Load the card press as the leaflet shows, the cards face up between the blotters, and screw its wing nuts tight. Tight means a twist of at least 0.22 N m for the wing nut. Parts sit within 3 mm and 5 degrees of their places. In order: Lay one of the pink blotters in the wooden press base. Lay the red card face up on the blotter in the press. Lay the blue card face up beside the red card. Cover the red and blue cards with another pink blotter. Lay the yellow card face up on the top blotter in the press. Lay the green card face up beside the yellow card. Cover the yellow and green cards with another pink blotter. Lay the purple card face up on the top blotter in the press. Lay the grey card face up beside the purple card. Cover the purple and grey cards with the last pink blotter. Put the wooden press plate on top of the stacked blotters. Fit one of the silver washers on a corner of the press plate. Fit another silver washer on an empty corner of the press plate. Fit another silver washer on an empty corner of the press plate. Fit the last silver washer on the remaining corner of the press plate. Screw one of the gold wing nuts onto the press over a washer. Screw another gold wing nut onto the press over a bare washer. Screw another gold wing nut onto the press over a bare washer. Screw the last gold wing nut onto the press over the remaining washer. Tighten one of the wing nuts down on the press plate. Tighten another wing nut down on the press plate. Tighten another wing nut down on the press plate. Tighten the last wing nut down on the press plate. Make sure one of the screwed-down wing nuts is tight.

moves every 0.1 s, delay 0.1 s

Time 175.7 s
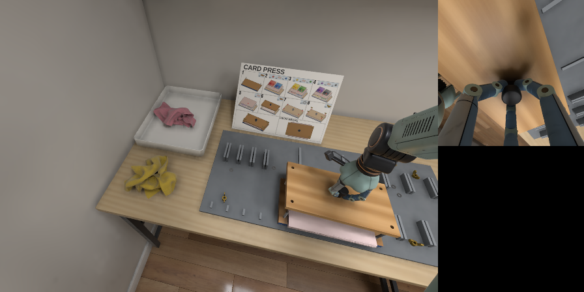C552 R594651319500600500596500528015t500485645i513508646m486508646e570522268

R499499497
R500498500
hold
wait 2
R500499500
hold
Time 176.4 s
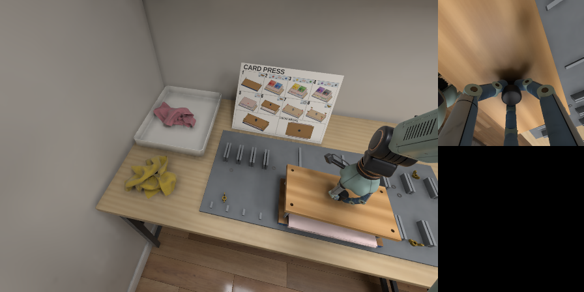C552 R594651318500600500596500528015t500485645i513508646m486508646e570522268

R500499500
Rt501524486i467482472m532482473
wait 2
R500499500500499499500
R499501500
R499503499501500498500
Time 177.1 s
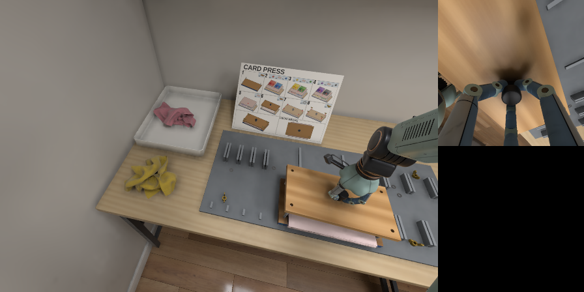C552 R593652318501600500596499529015t500485645i513508646m486508646e570522269

R499504499502499497500
R499505498502499497500
R499505498501499497500
R500503499
R500501500501500498500
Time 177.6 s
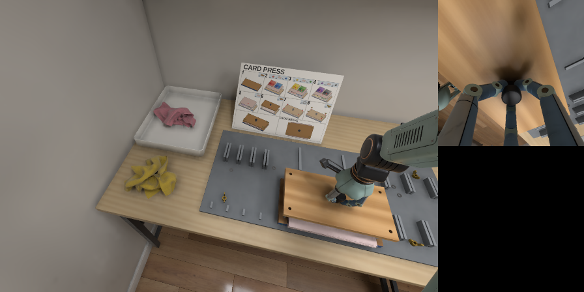C552 R593656318506600502595494530015t500485645i513508646m486508646e569523270

R500500500
hold
hold
hold
hold
R500500499500499500500t501523486m533482472
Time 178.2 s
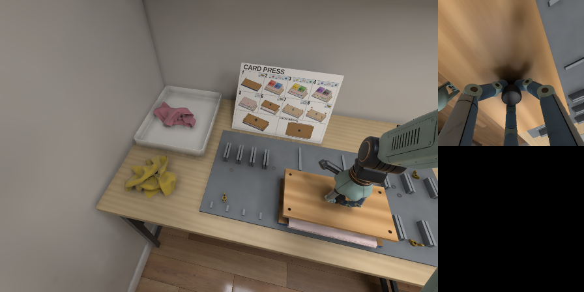C552 R593656318507600503595492530015t500485645i513508646m486508646e569523270

R500502499
R500503499
R500503500
R500504500
R499504500
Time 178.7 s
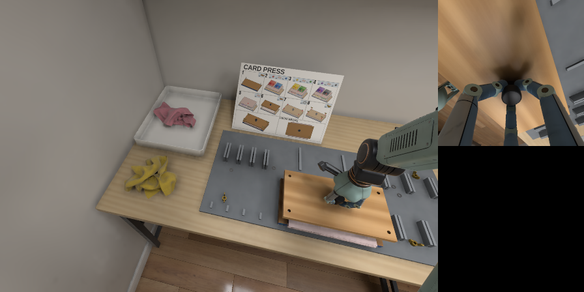C552 R593658318507600503595492531015t500485645i513508646m486508646e570524271

R499503499
R500503499
R500503500
R500503500
R500504500t501523487i466482472m533483472
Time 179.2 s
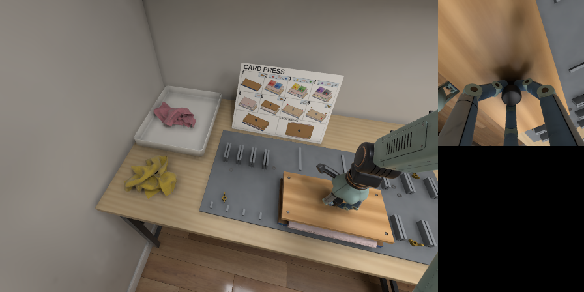C552 R593661318507600503595492531015t500485645i513508646m486508646e571526273

R500504500
R500503500
R500503500
R499503499
R499503499
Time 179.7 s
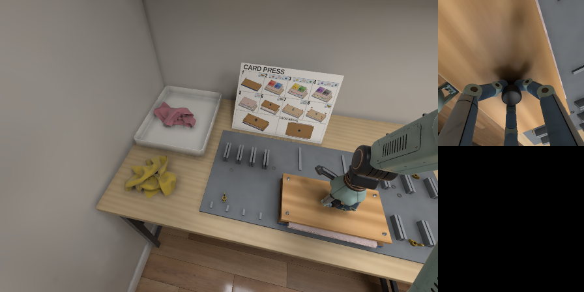C552 R593664318507600503595492531015t500485645i513508646m486508646e572527275

R500503500
hold
R500499500
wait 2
R500501500t500512494i481490488m519490488
Rt500499500i499500500m501500500
Rt500498500i502501500m498501500
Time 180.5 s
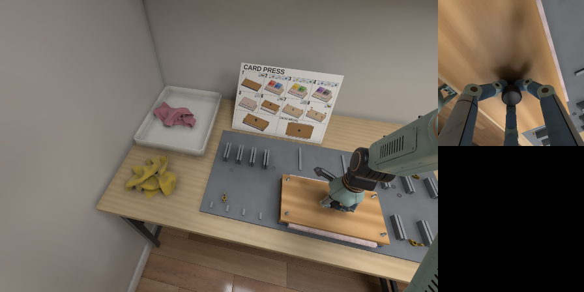C552 R593666318507600503595492531017t500484645i513508646m485509646e572528276

Rt500496500i503502500m497502500
Rt500490500i510506499m492505499
Rt500481501i519510500m483509500
Rt500485501i515508500m487507500
Rt500488501i508504500
